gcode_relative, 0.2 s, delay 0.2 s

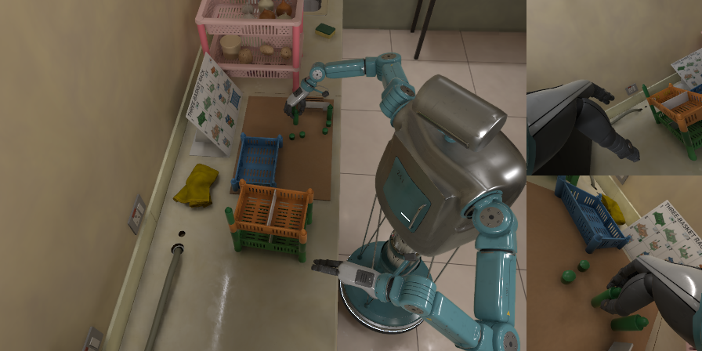R 240 -635 69, 0 0 -100, 100 -4 0, 21, tips 15 26 125, 21 62 126, 4 62 126. L 483 201 395, 18 -50 -84, -79 44 -43, 96, tips 16 13 123, 21 -104 125, 4 -107 125. Base. Camera 749 546 1418, -16 -56 -81, -93 35 -6

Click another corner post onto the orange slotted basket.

T1 G91 G1 X0.0 Y0.0 Z0.0 A0.0 B0.0 C0.0 S4.0
T1 M100 (thumb) 0.0 12.4 -1.8
T1 M100 (index) -1.3 -7.3 -1.2
T1 M100 (middle) -0.1 3.0 0.1
